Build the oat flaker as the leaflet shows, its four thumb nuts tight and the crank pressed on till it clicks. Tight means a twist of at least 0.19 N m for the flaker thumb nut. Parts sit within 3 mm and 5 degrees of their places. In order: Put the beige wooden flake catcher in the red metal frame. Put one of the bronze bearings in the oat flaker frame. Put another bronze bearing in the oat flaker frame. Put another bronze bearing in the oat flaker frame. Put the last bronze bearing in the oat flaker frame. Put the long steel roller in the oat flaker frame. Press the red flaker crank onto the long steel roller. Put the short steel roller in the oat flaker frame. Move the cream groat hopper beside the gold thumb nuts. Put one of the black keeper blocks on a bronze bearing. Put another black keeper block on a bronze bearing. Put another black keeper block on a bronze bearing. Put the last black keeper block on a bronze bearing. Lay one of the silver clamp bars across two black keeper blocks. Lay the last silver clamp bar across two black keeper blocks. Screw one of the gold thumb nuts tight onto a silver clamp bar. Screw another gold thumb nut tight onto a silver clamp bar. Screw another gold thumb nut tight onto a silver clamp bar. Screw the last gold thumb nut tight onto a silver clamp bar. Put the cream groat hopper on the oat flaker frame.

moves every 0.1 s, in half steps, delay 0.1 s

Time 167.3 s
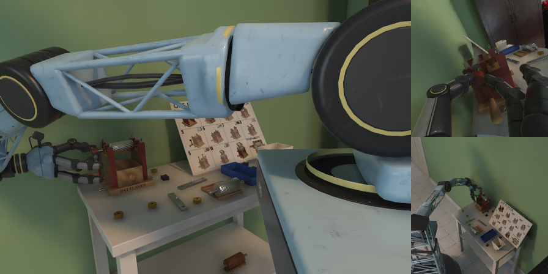C512 R403553462585501553546547425019t500477675i530594676m500520679r470594676e430498369

Rt500500499m500500499
R500500500t500497500m500502499
Rt500493500i500510495m500507499r500510495
Rt500489500i500517491m500510499r500519489
Rt500493500i500522488m500508500r500520489
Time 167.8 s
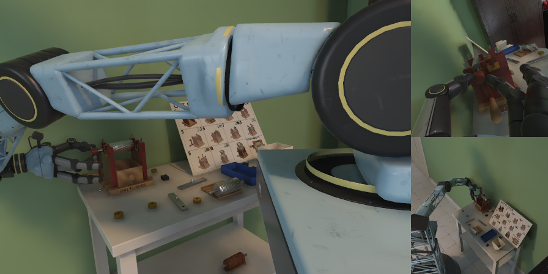C512 R403553462584501553547547425031t500471675i530602672m500526677r470602672e430498369

Rt500497501i500519487m500504501r500519487
Ri500513490r500512491
Ri500505496r500509493
Ri500505496m500499500
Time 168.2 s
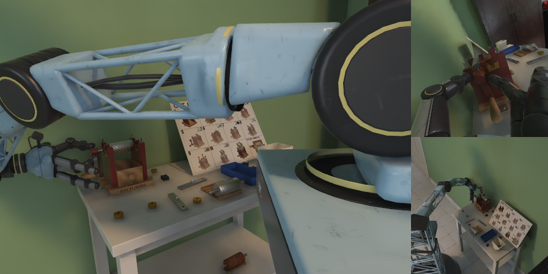C512 R403553462584501553547547425039t500468676i530619662m500530678r470622659e430498369

R499500498i500505496
R491500494i500504496r500501499
R479500485
R468500477i500503497
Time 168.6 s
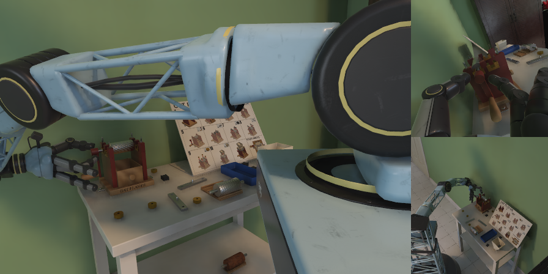C512 R401553460584501553547547425038t500468676i530621660m500530678r470624657e430500368

R465498477i500505496
R474498483
R489500493i500503497
R499500498
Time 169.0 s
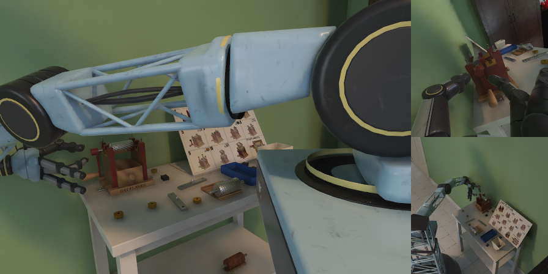C512 R395553456584502553547547425038t500468676i530625657m500530678r470625657e430507368

hold
hold
Rt500497501i500498502m500503501r500498502
Rt500482505i500490508m500517504r500490508
Rt500460505i500478515m500533504r500479515
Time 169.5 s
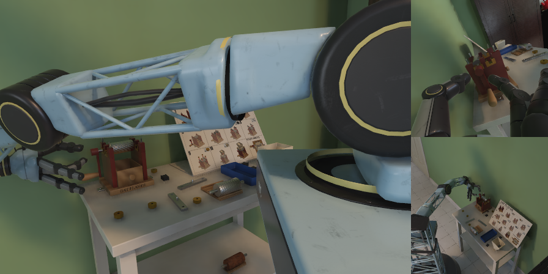C512 R395553456584501553547547425046t500465678i530622659m500534680r470622659e430507368

Rt500446499i500473517m500550500r500476516
Rt500454495i500475514m500546496r500475514
Rt500470493m500530495
Rt500486496
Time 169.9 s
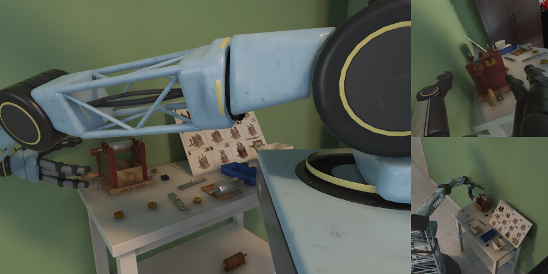C512 R395553456584501554547547425144t500416679i530596676m500583680r470597676e430507368

hold
hold
R514484492499504510500t500503500i500496500m500497500r500496500
R527468483495510519500t500507500i500493500m500493500r500492500
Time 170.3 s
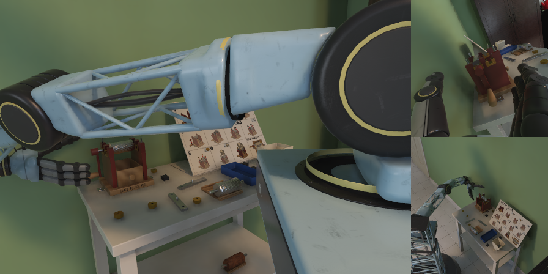C512 R396553456585502553546547425152t500407676i530591678m500590678r470591678e430503367

R545464482496514528500t500510500i500490500m500490500r500490500e499372491
R560480487496518533500t500510499i500490499m500490499r500490499e506374482
R569484486497520534500t500509499i500490499m500490499r500490499e508380474
R574486488498524539500t500508500i500490500m500490500r500490500e518382484
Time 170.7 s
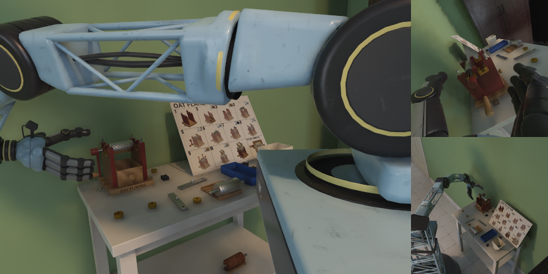C512 R407548453588520544528554420136t500419676i530578678m500578678r470578678e430476363

R576488491499528545500t500507500i500489500m500490500r500490500e533378504
R580490494503534547500t500506500i500489500m500489500r500489500
R582492493504538549500t500507499i500488500m500488500r500488500
R582496493507540550500t500507499i500489500m500488500r500488500
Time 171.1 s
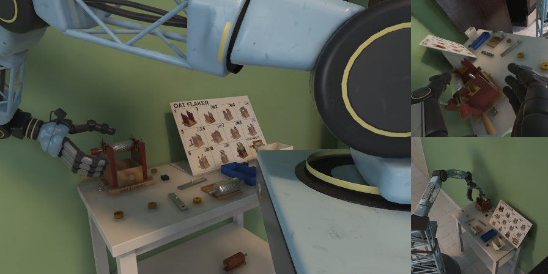C512 R424546450584547526492559420115t500427676i530565678m500565678r470565678e439450365

R580498494508542549500t500508499i500489500m500489500r500489500
R579498495509544546500t500509500i500488500m500489500r500489500
R577500496511546542500t500510500i500488500m500489500r500488500
R576502494512548539500t500510500i500488500m500488500r500488500
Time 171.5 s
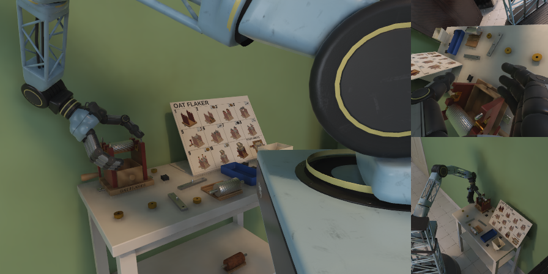C512 R441547449568573507448555434093t500435676i530552678m500552678r470552678e454428369

R576504494512548539500t500511500i500488500m500488500r500488500
R577504496513550537500t500511500i500489500m500489500r500489500
R574504495513552534500t500510500i500495500m500495500r500495500
R574508495515552533500t500511500i500496500m500496500r500496500
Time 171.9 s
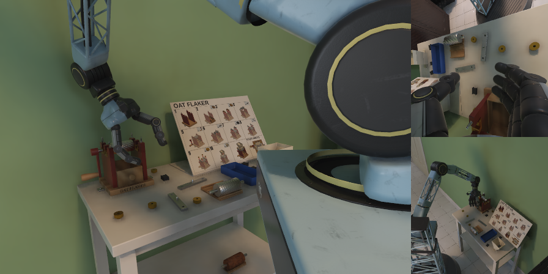C512 R457549447545589495415541466068t500447676i530538678m500538678r470538678e470413371

R576510494516552530500t500511500
R577510493515554528500t500503500i500499500m500499500r500499500e562452498
R577510493516554526500t500505499i500496499m500495499r500495499
R580514494514554524500t500501500i500499500m500499500r500499500
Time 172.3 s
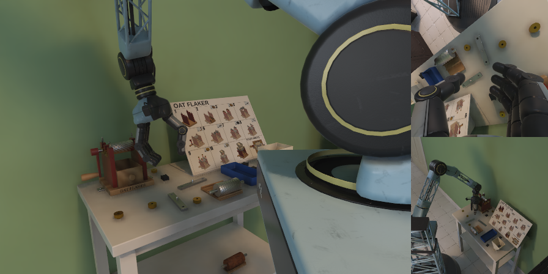C512 R473552445522597493403522508057t500456676i530536678m500536678r470536678e484402371

R583516494514554524500t500505500
R586518492515556521500
R590520490514556520500t500503500i500499500m500499500r500499500
R587524489513552518500t500510498i500495499m500495499r500495499
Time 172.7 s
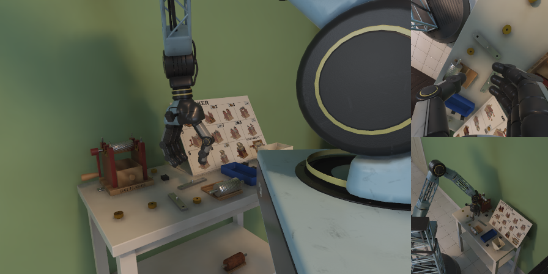C512 R494556443501600500416501554051t500460676i530535678m500535678r470535678e498395373

R584526492513546513500t500501500i500501500m500501500r500501500
R577526493512540512500t500500501
R564524494508530509500i500503501
R551522495506522506500
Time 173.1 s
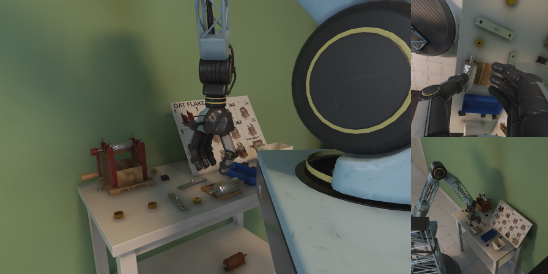C512 R509561442494599509435489575049t500463676i530535678m500535678r470535678e511392378

R528514497504512502500
R512506500501504502500
R504502500500502500500
hold
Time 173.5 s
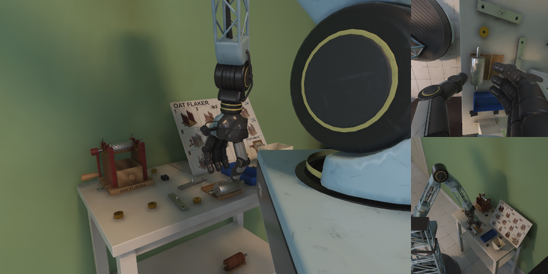C512 R515564442492599512441486580050t500462676i530536678m500535678r470535678e515392381

hold
hold
hold
R502522496500502500500
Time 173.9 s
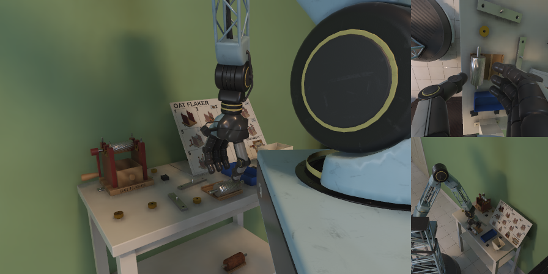C512 R515564442493599512442486580050t500462676i530536678m500535678r470535678e515392381

R504544495501504502500
R503552501
R499544505
R497530502
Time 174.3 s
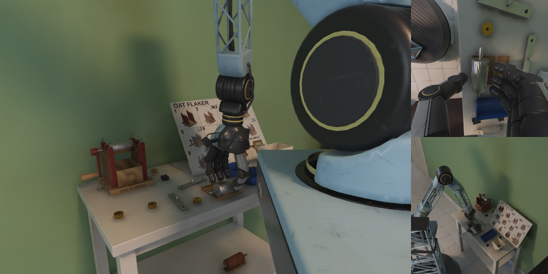C512 R515575442493599512443486581050t500462676i530536678m500536678r470535678e519398391

R498518501t500503500i500498500m500499500r500499500
Rt500506500i500495500m500495500r500495500
R500502500i500495500
Rt500506500i500495500m500495500r500495500
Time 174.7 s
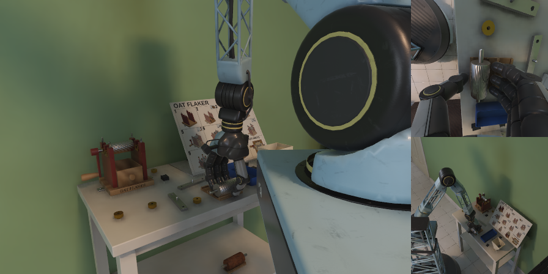C512 R515577442492599512443486581043t500466676i530532678m500532678r470532678e520399394

Rt500506500i500495500m500495500r500495500
Rt500506500i500495500m500496500r500495500
Rt500501500i500499500m500499500r500499500
R500500500t500511497i500495499m500496499r500496499
Rt500521492i500489497m500490497r500490497
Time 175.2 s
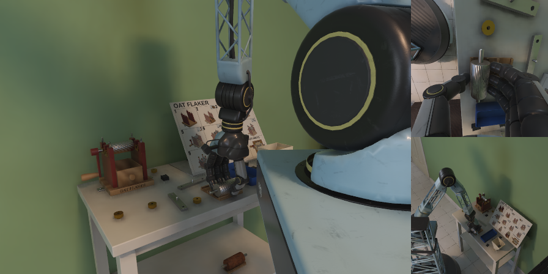C512 R515577442492599512443486581035t500470676i530529679m500529678r470529678e521399394

Rt500530487i500484494m500485495r500485495
Rt500528488i500484495
Rt500528489i500483495m500484496r500484496
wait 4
R500496500
hold
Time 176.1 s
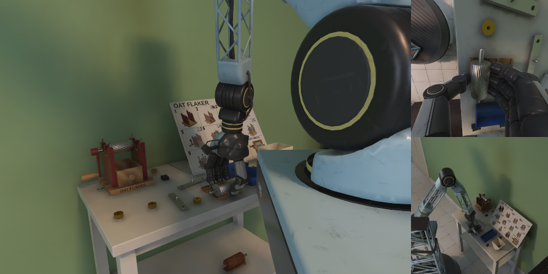C512 R515577442493599512443486581033t500472676i530528678m500528678r470528678e520399394

hold
R501480497
R501460497
R489438497503500501500e468466435
R471424501505500501500
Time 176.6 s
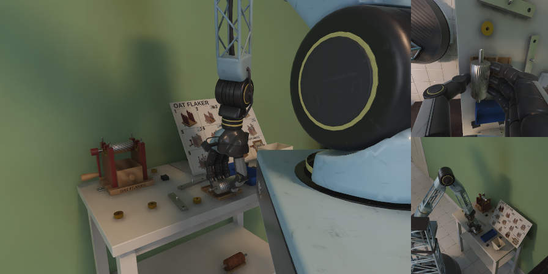C512 R515572442492599512443485581033t500472676i530528678m500528678r470528678e517395386

R439422511513502502500
R415428521520502502500
R399434526525502506500
R399440526527502510500
